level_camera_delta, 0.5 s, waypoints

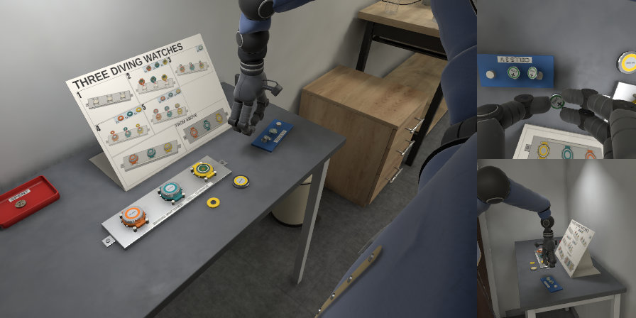R 36 558 794, 1 100 1, -56 1 -83, 13, tips 0 -19 159, 15 16 160, -15 16 160. Base. Camera 1511, 0 65 76, 100 0 0

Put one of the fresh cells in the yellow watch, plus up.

R401500398499509501487t500505498i500496499m500496498 B500500500
